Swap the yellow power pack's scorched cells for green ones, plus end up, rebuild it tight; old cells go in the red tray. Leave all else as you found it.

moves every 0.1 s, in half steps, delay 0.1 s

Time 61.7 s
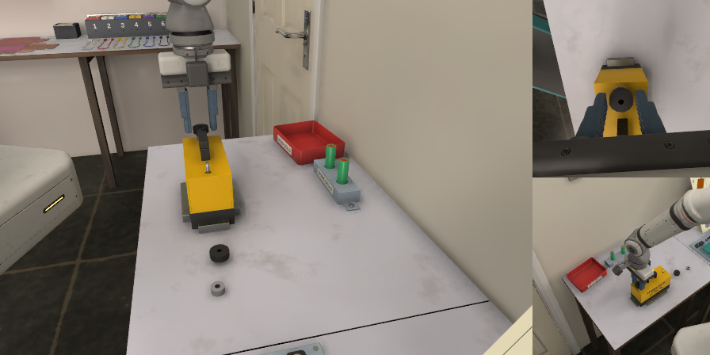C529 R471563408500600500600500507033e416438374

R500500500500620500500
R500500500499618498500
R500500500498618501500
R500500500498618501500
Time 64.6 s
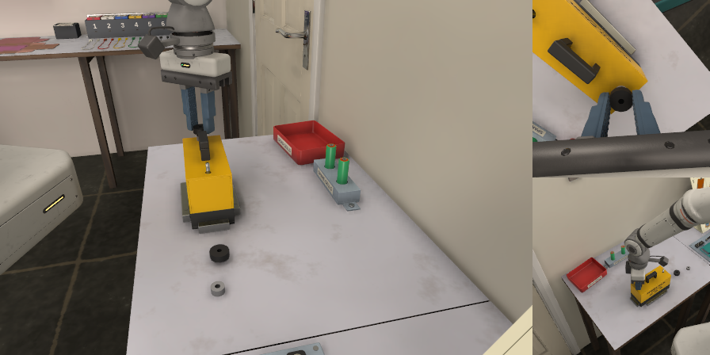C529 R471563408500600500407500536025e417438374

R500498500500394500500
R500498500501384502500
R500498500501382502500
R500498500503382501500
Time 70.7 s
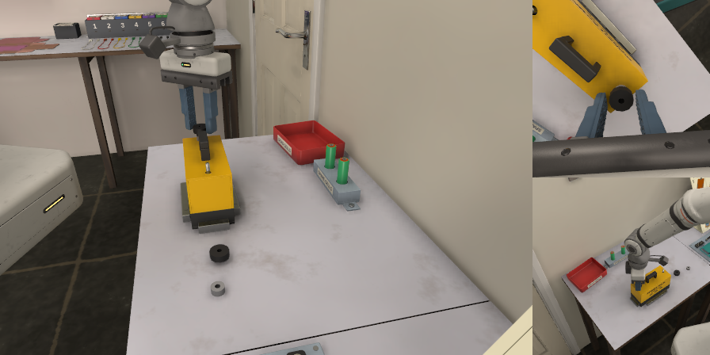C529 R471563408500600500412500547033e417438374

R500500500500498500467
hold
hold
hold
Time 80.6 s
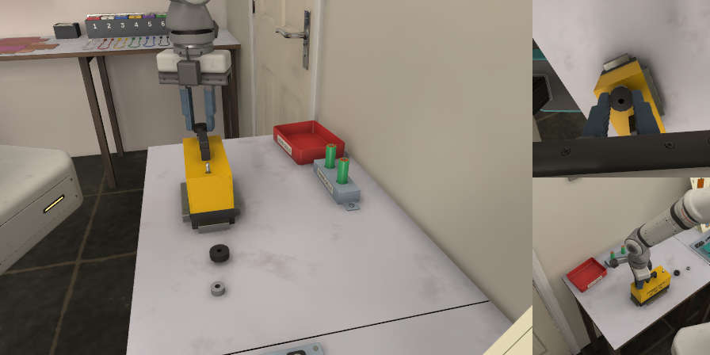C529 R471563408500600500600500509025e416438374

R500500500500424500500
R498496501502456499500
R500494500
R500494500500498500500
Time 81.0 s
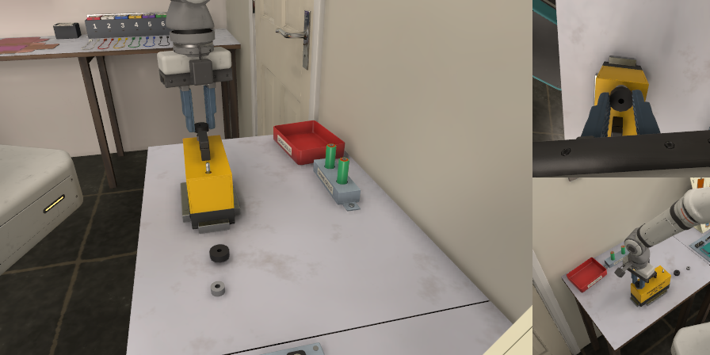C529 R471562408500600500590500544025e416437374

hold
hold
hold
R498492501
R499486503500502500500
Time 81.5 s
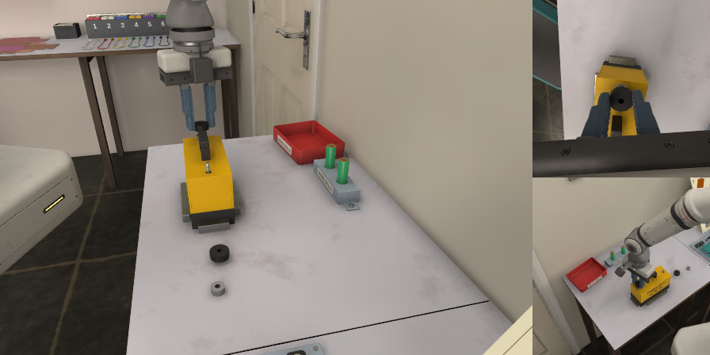C529 R471562408500600500590500543025e415437374

R496478515500512500500
R492480529500522500500
R485506543500532500500
R483536548500536500500
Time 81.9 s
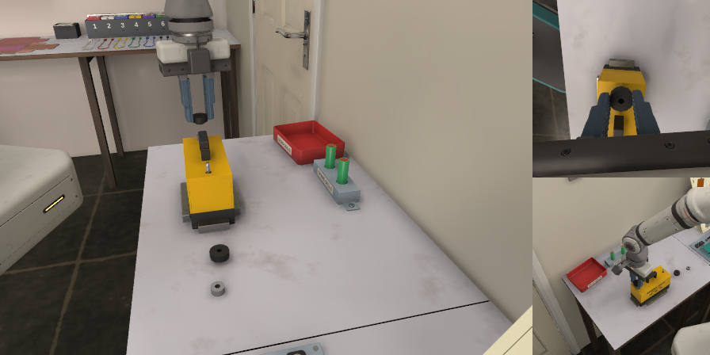C529 R470558412500600500594500534025e414437375

R484562550500538500500
R485570547500538500500
R483580544502538499500
R486586540502538499500
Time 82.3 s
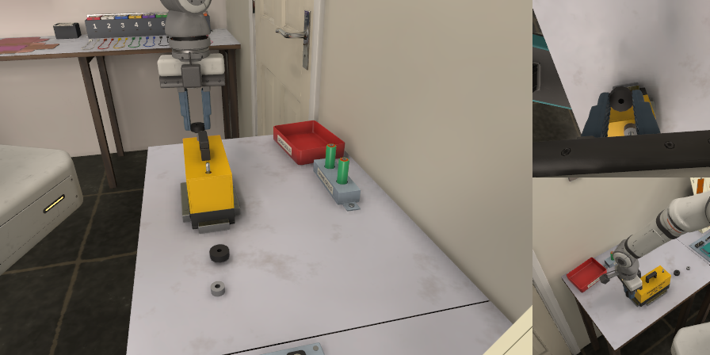C529 R467571422500600499600500507025e421443385

R492582529500532500500
R495570518500524500500
R496550506
R498532501502504499511
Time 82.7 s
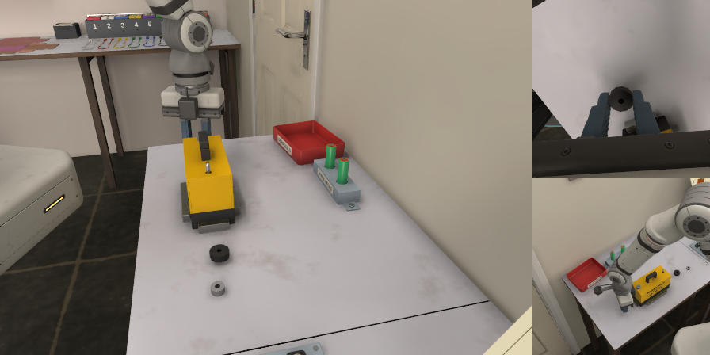C529 R465587427500600500599500487025e428450394

hold
R500504500500500500500
hold
hold
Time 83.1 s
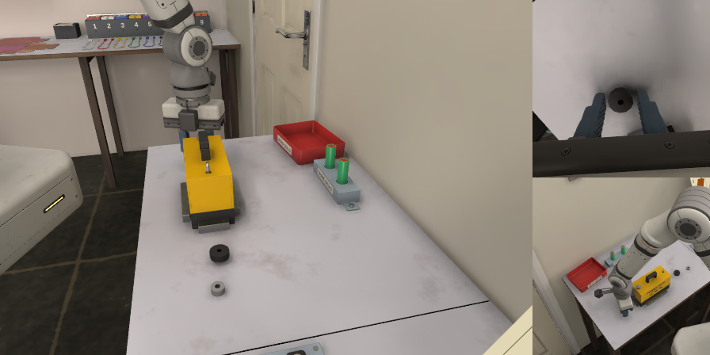C529 R465590427500600500599500486036e429451395

hold
R500484500
R500468500500502500493
R503440496500512500500
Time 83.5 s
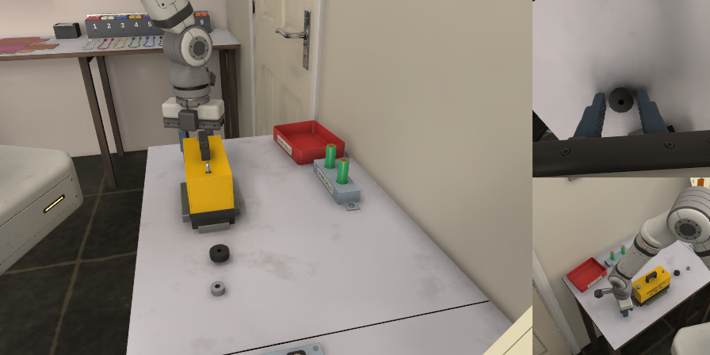C529 R465588427500600500599500486036e428450394

R504422489500524500500
R506414481500534500500
R507420474500538500500
R511430468500538500500
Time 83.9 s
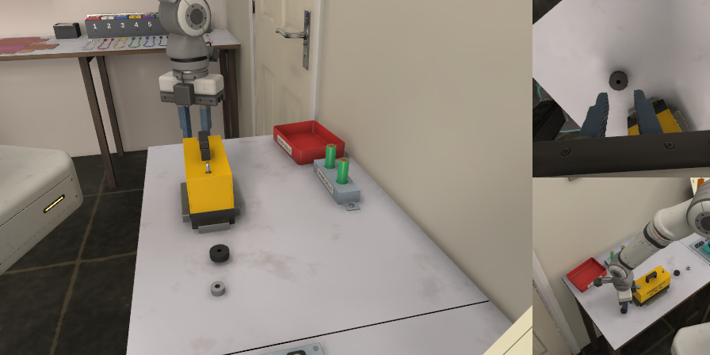C529 R466572425500600500595500469029e419442384

R513440463500538500500
R514452460498540501500
R513462458498540501500
R515472457500540500500
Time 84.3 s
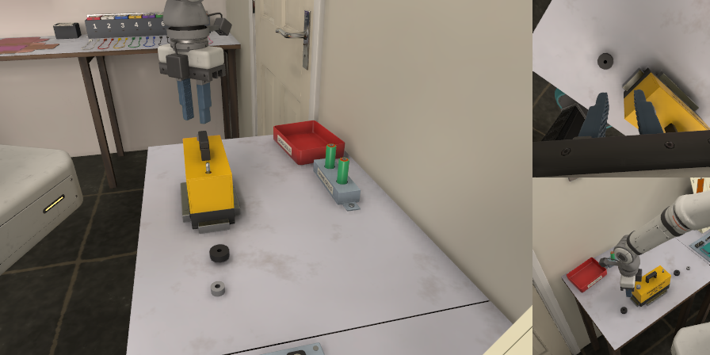C529 R468561417500600500583500444029e414437376

R514480455500538500500
R513496463500532500500
R509510473498524501500
R505512487498514501500
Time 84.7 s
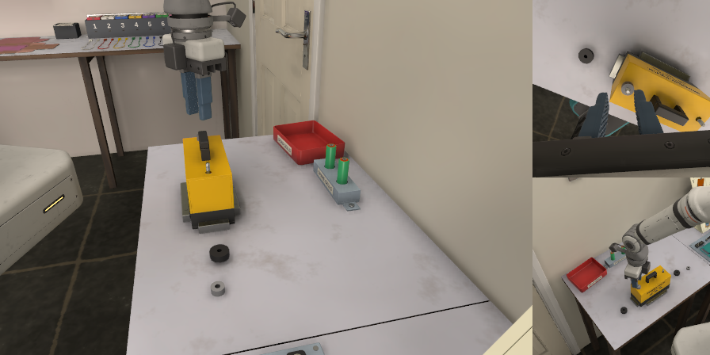C529 R471558409500600501566501425029e414436373

hold
hold
hold
R500522500
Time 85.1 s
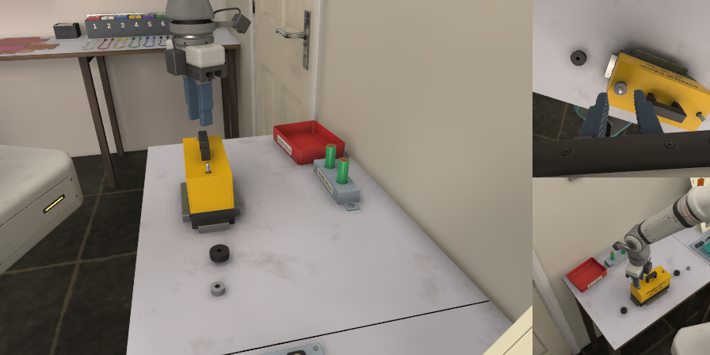C529 R471559408499600500563500423029e414437373

R498542501
R499544503
R499530503
R499516498
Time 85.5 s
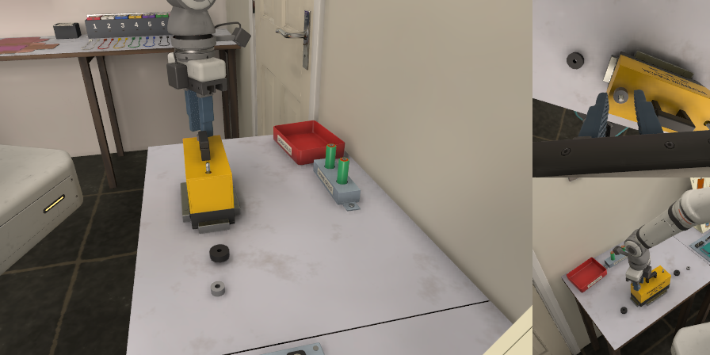C529 R471566408499600500563500423029e419439376

R499506498
hold
R500498500501500497471
hold
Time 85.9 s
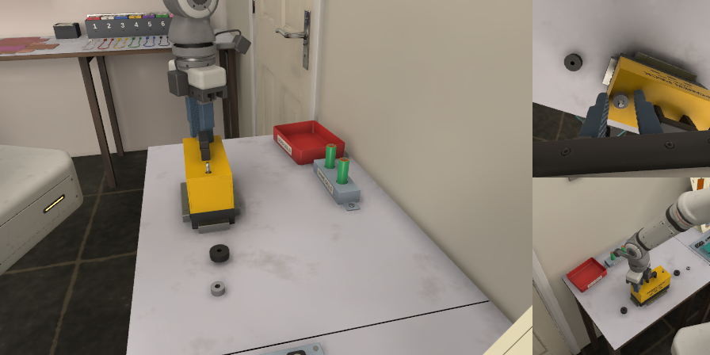C529 R471568408499600500563500423029e419439376

R500500500500500500500
hold
hold
hold
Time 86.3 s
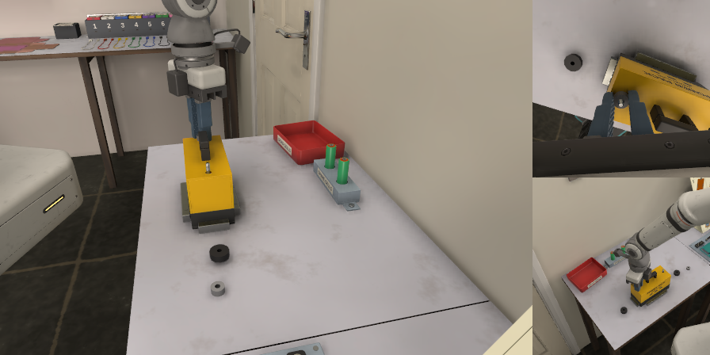C529 R471568408500600500563500423016e419439376

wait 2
R500478500
R503460505
R511462532
R522486563
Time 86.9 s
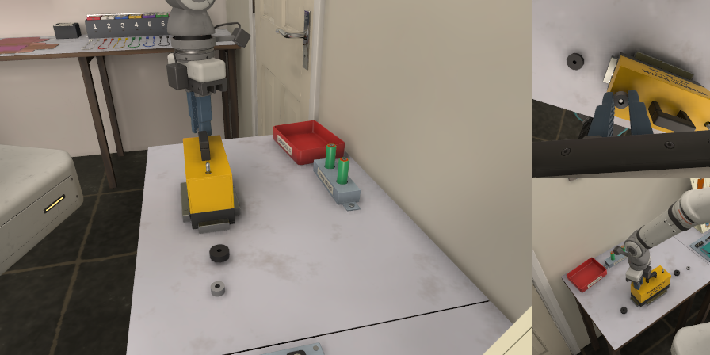C529 R471562409500600500563500423016e416438375

R529528582
R529562584
R526588572
R523598560
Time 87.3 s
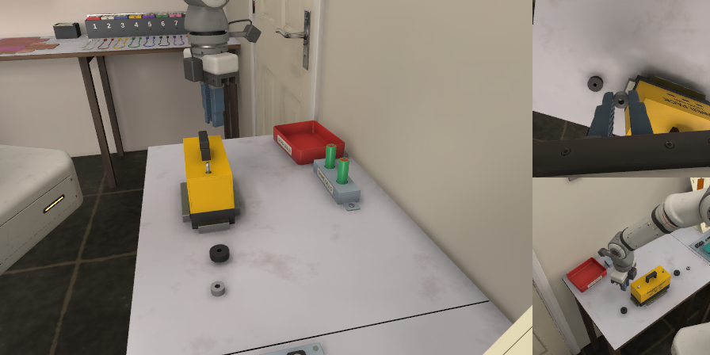C529 R477569425500600499563500423016e427446387

R513594540
R506580522
R502556508
R500534500500500500511
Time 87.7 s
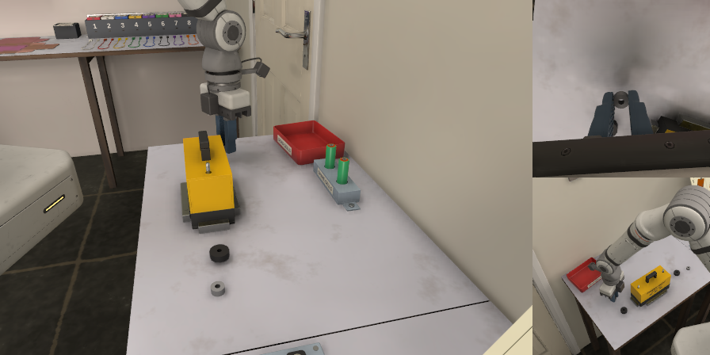C529 R479587432500600500563500423016e436456396

R500516500
hold
hold
hold
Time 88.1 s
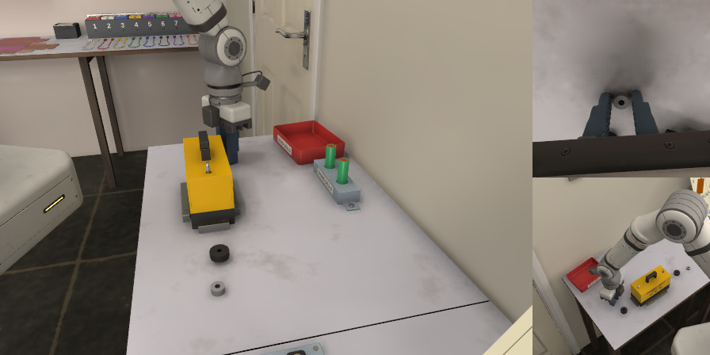C529 R479590432500600500563500423027e437457397

hold
R499486498
R499470498500498500505
R499444489502486499500
R498422477500472500500
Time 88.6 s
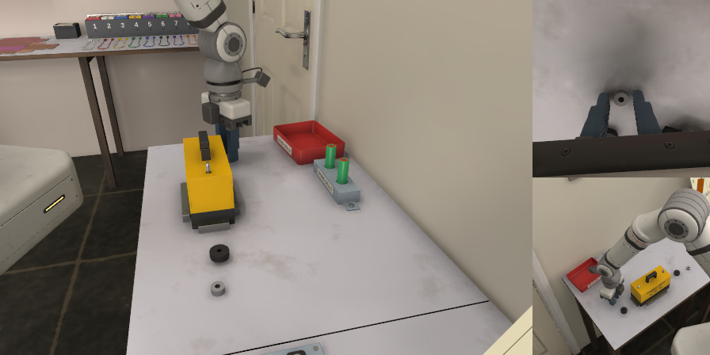C529 R479586432500600500564500424030e434454395

R497408457500458500500
R493406439500446500500
R492414424500440500500
R492422415500436500500
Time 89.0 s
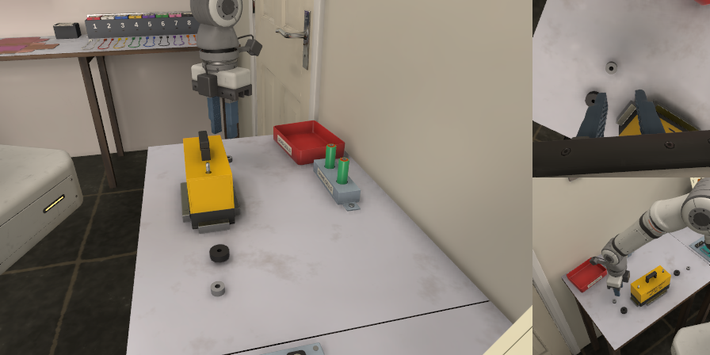C529 R478568422500600500585500448032e424443382

R490432407498432501500
R490440402499430503500
R490452401501432502500
R491468404500436500500
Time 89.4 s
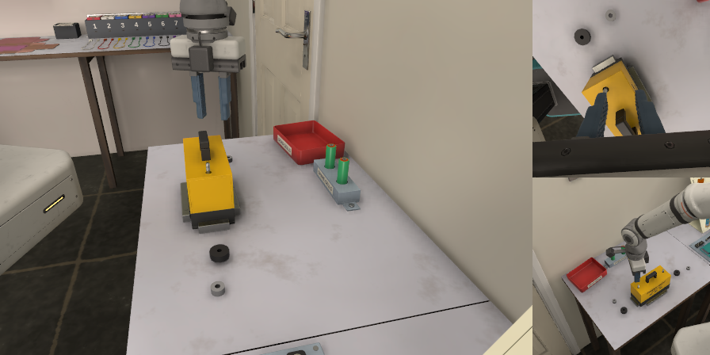C529 R477555403500600500600500492032e413435368

R494490427499452498500
R495508458498470501500
R498514483498486501500
hold
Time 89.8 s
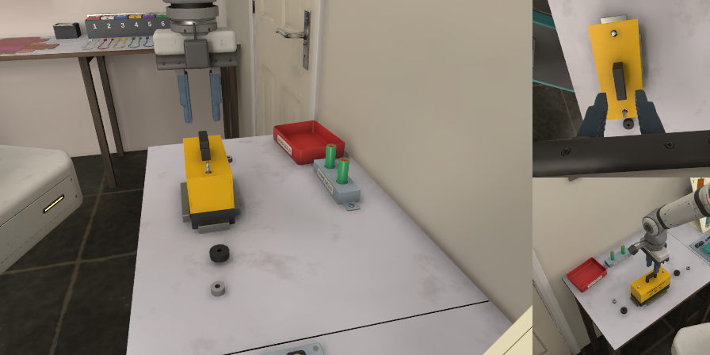C529 R475553390500600500598500522032e410434364

hold
hold
R501518502
R499538503
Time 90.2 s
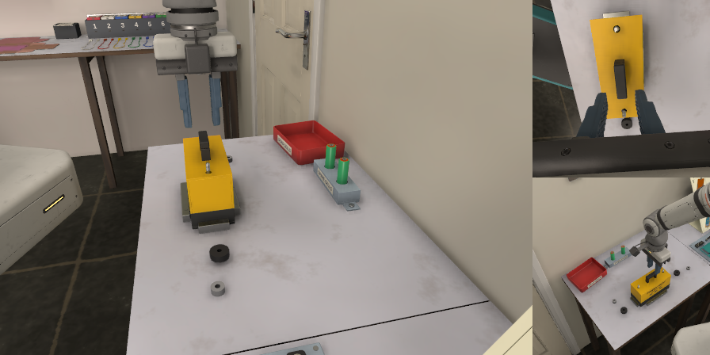C529 R475554390500600500597500523032e411434365

R499548503
R500544500
R499528498
R500510500
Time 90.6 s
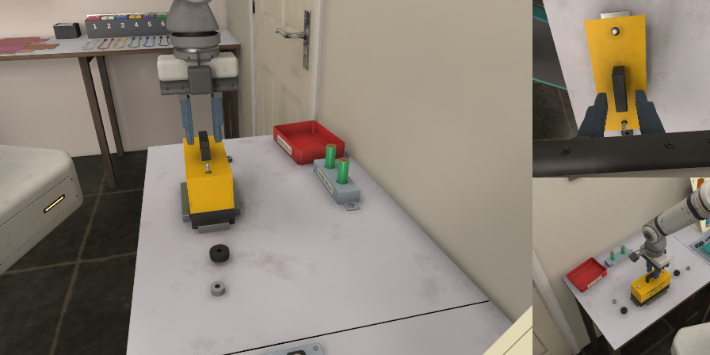C529 R475563390500600500597500523032e417436367

hold
R500498500500500500468
hold
hold
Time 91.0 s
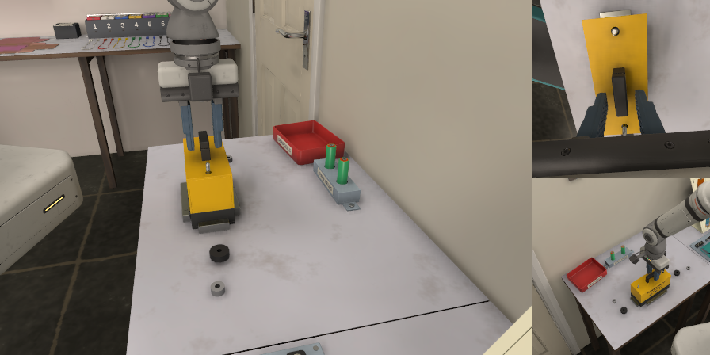C529 R475563390500600500597500523032e417436367

hold
hold
hold
hold
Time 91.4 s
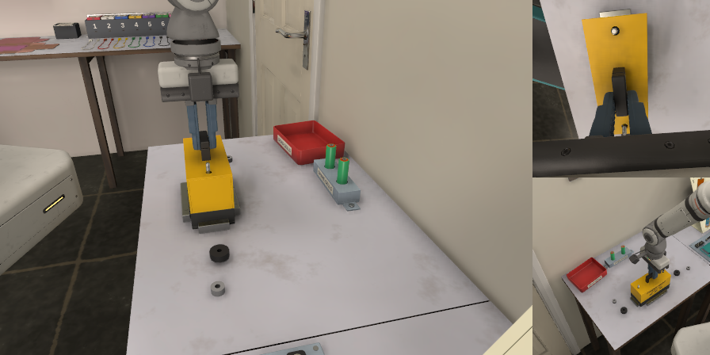C529 R475563390500600500597500523014e417436367

hold
R500486500
R500468500
R500448500
R500438500
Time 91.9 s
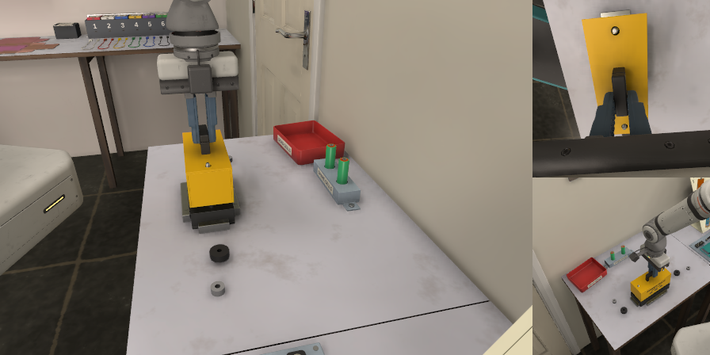C529 R475558390500600500597500523014e413435365

R500432500
R504432498
R516432483
R535438463
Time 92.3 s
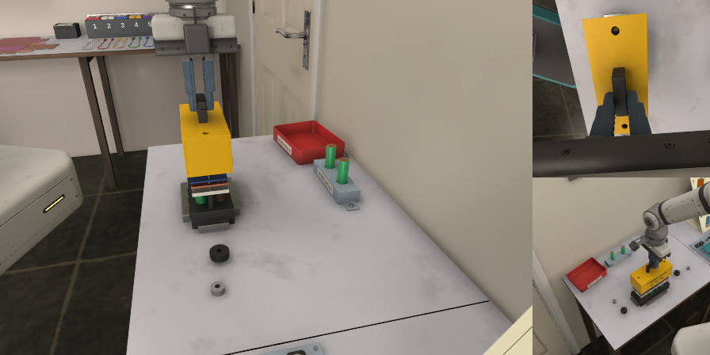C529 R477544389500600500597500523014e405433362

R555458440
R567484427
R573506422
R573520422
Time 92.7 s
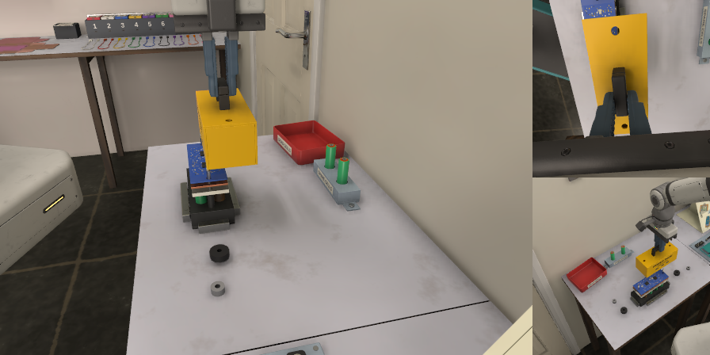C529 R489539376499600500597500523014e411434359

R572532423
R568542425
R565552428
R562562435
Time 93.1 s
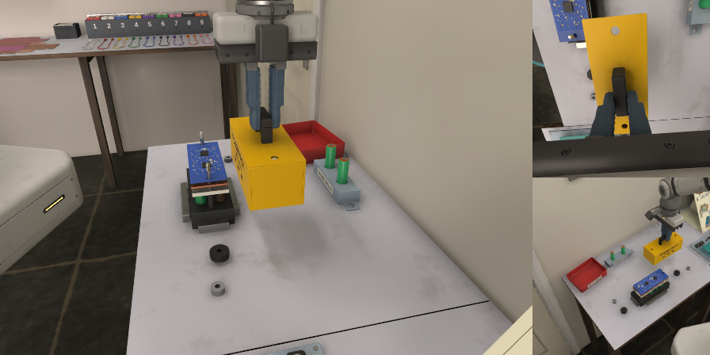C529 R503547360499600500597501523014e425439356

R553576443
R542586453
R525582470
R515570484
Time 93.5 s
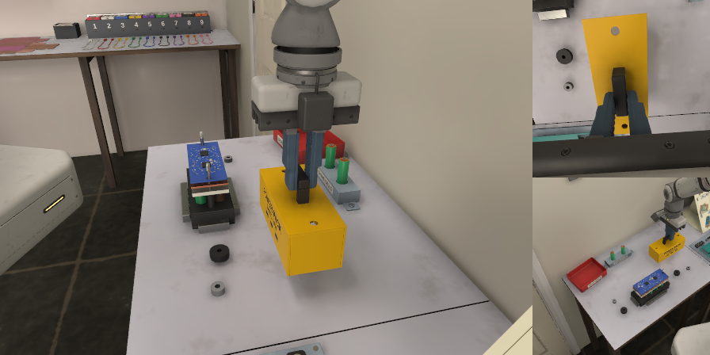C529 R512563350500600500597501523014e440447352

R505550496
R500532500500500500517
R498514501
R498504501
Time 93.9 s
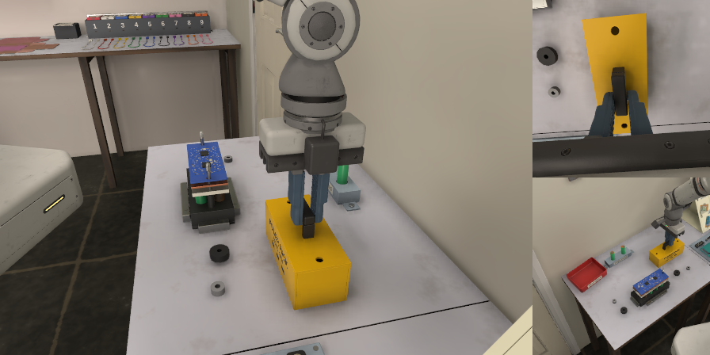C529 R513571350500600500597500523024e444450352

hold
hold
hold
R500480500
R497460504500500500537
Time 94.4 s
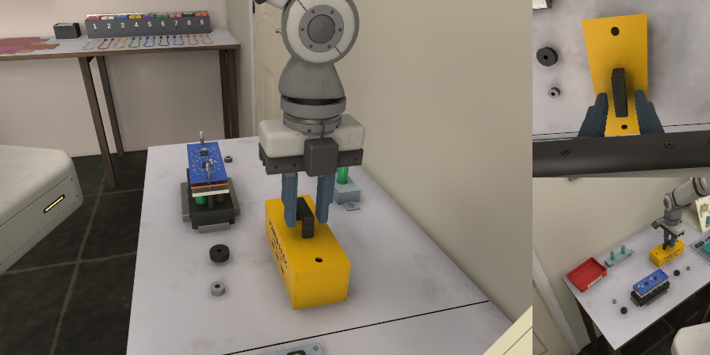C529 R513570350500600500597500523031e444450352

R479448521
R457452545
R438460565
R430468576
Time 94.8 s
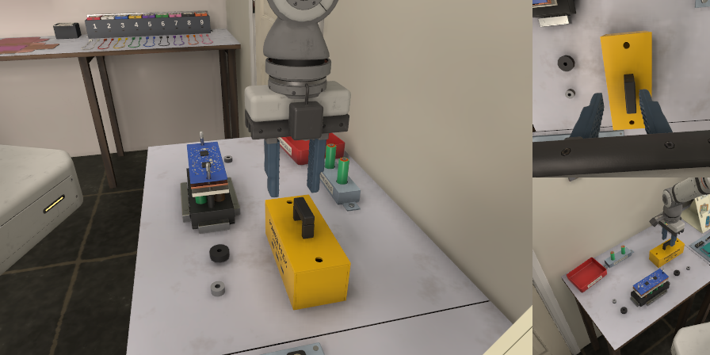C529 R506561358500600500597500523050e434443355

R427476580
R426480581
R425482579
R425486579
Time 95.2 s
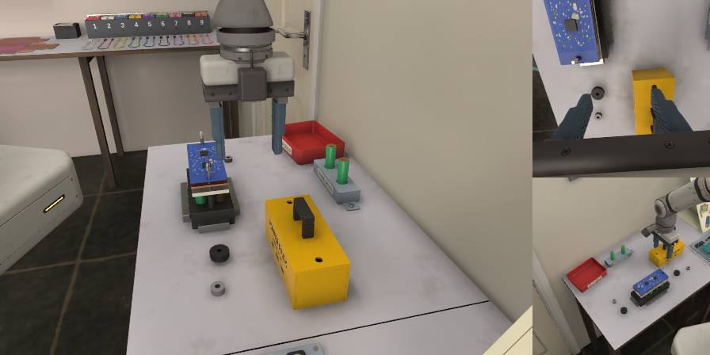C529 R491556374500600499597500523068e421437361

R427492578
R433500573
R451508555
R470512535
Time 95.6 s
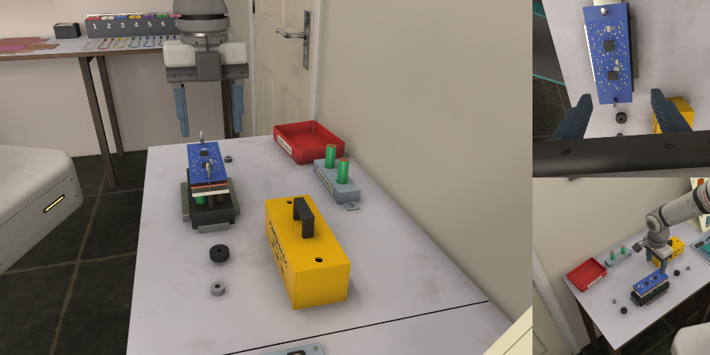C529 R477556388500600499597500523068e413435365

R487510515
hold
hold
hold
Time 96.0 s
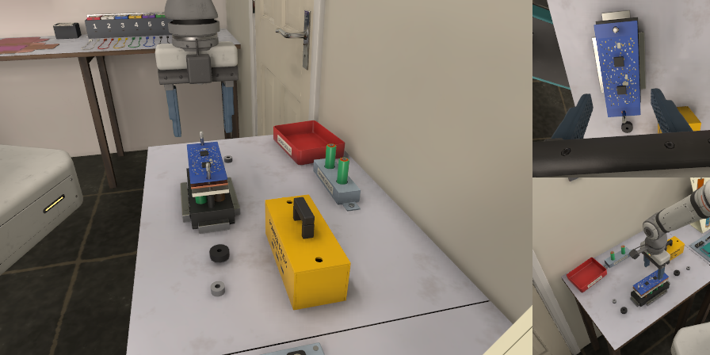C529 R475557390500600500597500523068e413435365

R500516500
R500534500
R498552501
R500558500
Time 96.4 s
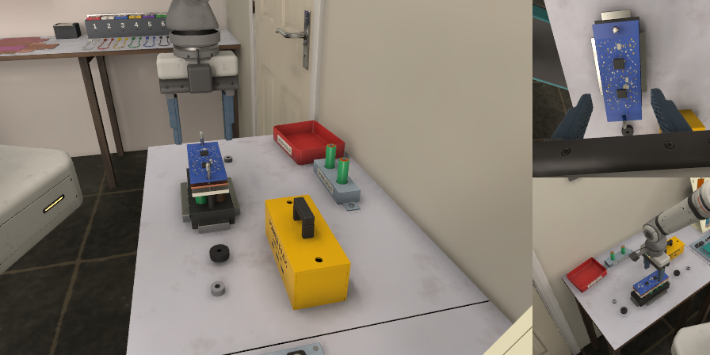C529 R475563390499600500597501523068e417436367

R498556501
R500546500
R500526500
R500510500
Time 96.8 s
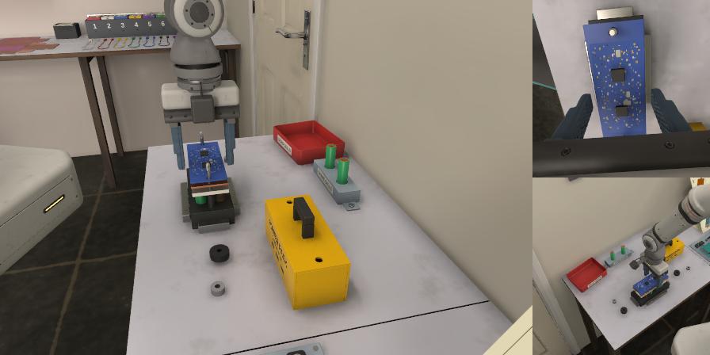C529 R475573390499600500597501523068e424440370

hold
R500500500500500500460
R500498500500500500460
R500498500500500500460
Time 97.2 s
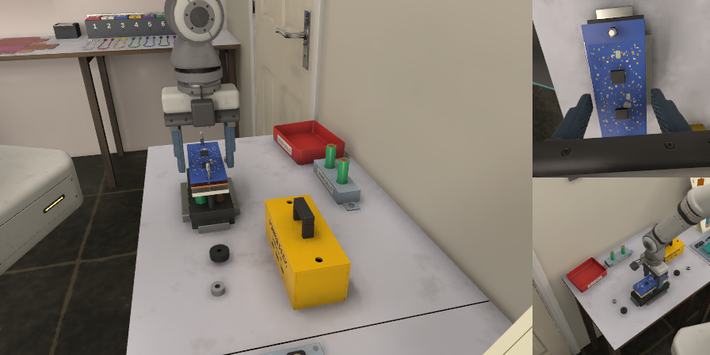C529 R475573390499600500597501523064e424440370

R500498500500500500460
R500500500500500500460
R500500500500500500490
R500500500500500500490
R500500500500500500490
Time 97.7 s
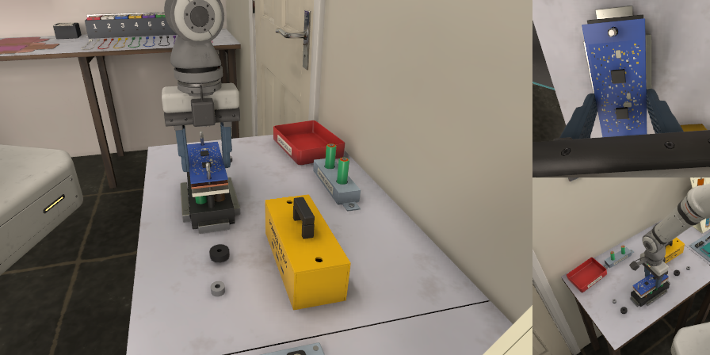C529 R475573390500600500597500523055e424440370

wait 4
R500482500
R500462500
R500444500
R503440501
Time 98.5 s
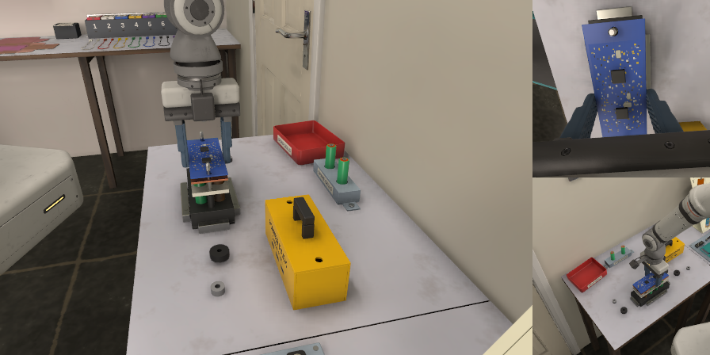C529 R475568390500600500597500523055e419437368

R524450504
R550470507
R573506509
R586536512
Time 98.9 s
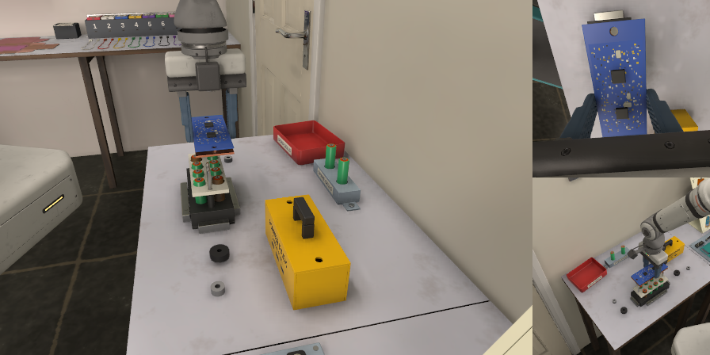C529 R482560391499600500597501523055e421438368

R586560512
R579572511
R564582509
R552588506
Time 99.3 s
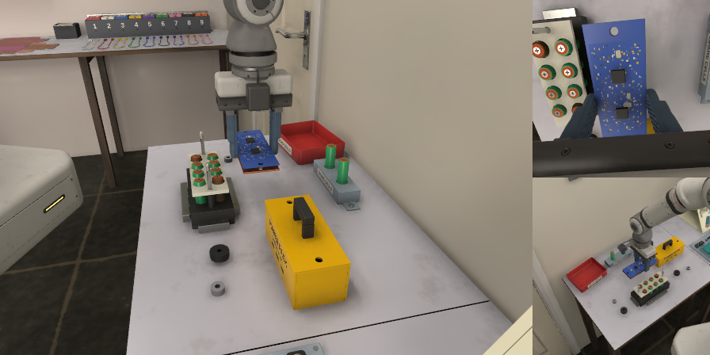C529 R499572393499600500597501523055e439449373

R533582504
R519568502
R507546501
R500532500501500497511
